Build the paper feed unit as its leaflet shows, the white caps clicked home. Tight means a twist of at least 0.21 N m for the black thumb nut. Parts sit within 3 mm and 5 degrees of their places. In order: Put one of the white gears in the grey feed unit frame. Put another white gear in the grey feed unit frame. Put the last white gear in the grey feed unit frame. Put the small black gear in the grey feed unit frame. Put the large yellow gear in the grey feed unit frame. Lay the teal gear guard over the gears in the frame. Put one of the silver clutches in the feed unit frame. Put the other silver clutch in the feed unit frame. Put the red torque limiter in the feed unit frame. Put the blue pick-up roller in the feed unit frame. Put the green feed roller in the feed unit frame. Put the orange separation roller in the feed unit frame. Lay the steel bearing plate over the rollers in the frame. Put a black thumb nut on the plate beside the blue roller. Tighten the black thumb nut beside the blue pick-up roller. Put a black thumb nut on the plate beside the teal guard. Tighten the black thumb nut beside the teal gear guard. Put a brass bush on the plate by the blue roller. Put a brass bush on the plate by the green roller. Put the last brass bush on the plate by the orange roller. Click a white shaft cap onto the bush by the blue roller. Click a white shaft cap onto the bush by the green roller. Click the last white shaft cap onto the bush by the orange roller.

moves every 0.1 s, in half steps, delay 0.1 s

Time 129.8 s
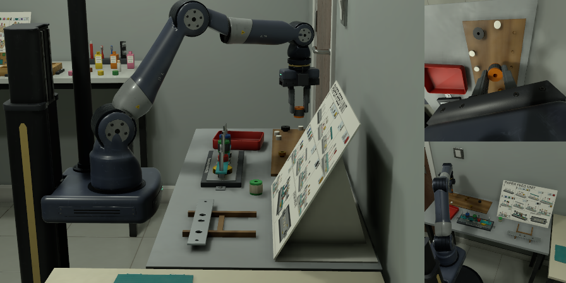C515 R563620763500600500599500515031e485546742

R417474393499510502500
R417476393499510502500
R419478394499510502500
R418478391500510500500
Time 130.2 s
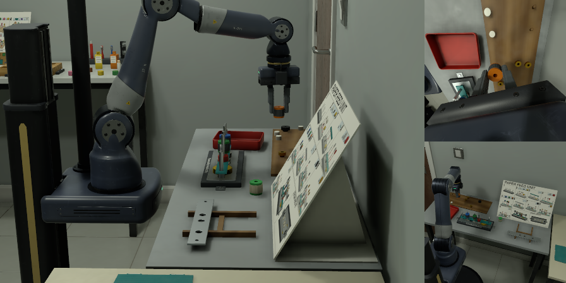C515 R545615740500600500600500507031e467534731

R418478391499510502500
R418476391499512502500
R418480391499510502500
R420482393499510502500
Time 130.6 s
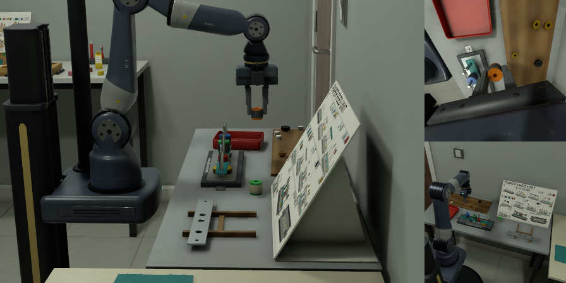C515 R528610717500600501600500499031e449528725

R424488400499508502500
R434496411499506502500
R443502422497506501500
R457502438
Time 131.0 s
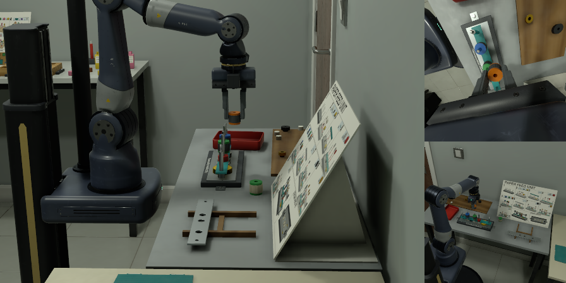C515 R513608697500600501600500493031e437527724

R466502454499502502500
R478500469
R486500481
hold
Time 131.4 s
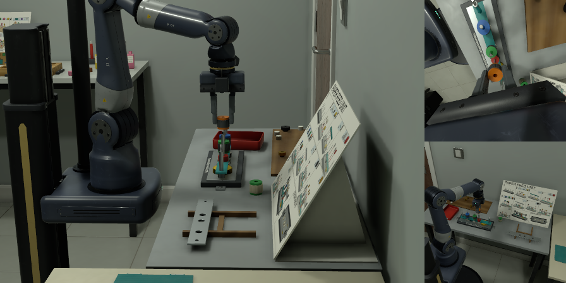C515 R506609688499600500600501492031e434527725

hold
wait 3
R500502500
hold
hold
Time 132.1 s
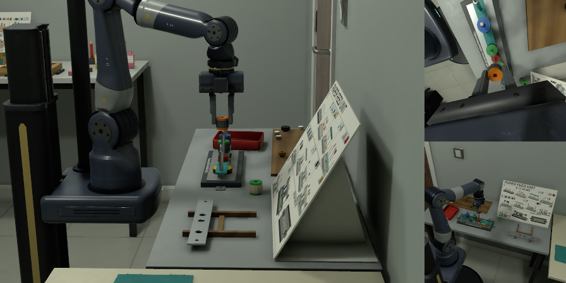C515 R506609688499600500600501492031e434527725

hold
R500506500
R503516499
R501520498
R500512500
